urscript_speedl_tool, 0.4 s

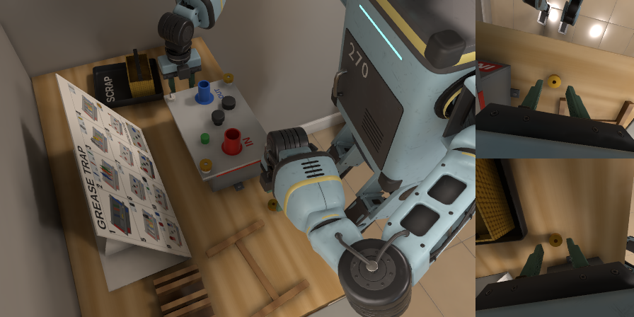R -129 806 831, 1 100 0, 92 0 39, 46. L 129 805 464, 1 100 0, 40 0 -92, 46. Base. Camera 1705, 4 81 58, 100 -5 0

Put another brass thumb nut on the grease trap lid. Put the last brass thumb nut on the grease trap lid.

speedl(in_tool([0.000, 0.002, 0.017, 0.00, 0.01, -0.03]), a=5) # right
rq_move(149) # right
speedl(in_tool([0.001, -0.001, 0.018, 0.01, -0.02, -0.02]), a=5) # left
rq_move(149) # left
set_base([0.000, 0.000, 0.000])
